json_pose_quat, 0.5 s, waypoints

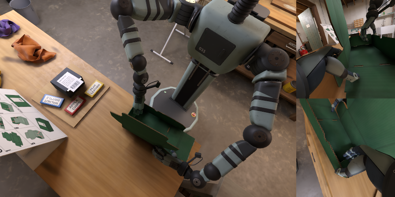R 455 -106 54, -21 -4 -98, 82 53 -20, 43, tips 13 11 105, 18 67 105, 3 67 105, -11 68 102. L 535 122 26, -38 -64 -67, -60 72 -35, 75, tips 16 1 104, 17 -83 106, 3 -89 105, -11 -90 102. Base. Camera 726 71 805, -40 -22 -89, -65 75 11
{"right": {"position": [0.455, -0.106, 0.054], "rotation": [0.081, -0.480, -0.871, 0.069], "gripper": 0.043, "thumb": [0.013, 0.011, 0.105], "index": [0.018, 0.067, 0.105], "middle": [0.003, 0.067, 0.105], "ring": [-0.011, 0.068, 0.102]}, "left": {"position": [0.535, 0.122, 0.026], "rotation": [0.294, 0.246, -0.880, 0.282], "gripper": 0.075, "thumb": [0.016, 0.001, 0.104], "index": [0.017, -0.083, 0.106], "middle": [0.003, -0.089, 0.105], "ring": [-0.011, -0.090, 0.102]}, "base": [0.000, 0.000, 0.000]}

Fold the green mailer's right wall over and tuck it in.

{"right": {"position": [0.456, -0.108, 0.053], "rotation": [0.081, -0.482, -0.870, 0.070], "thumb": [0.013, 0.012, 0.105], "ring": [-0.012, 0.068, 0.102]}, "left": {"position": [0.533, 0.122, 0.021], "rotation": [0.293, 0.241, -0.882, 0.281], "gripper": 0.077, "thumb": [0.007, 0.005, 0.103], "index": [0.018, -0.078, 0.107]}}
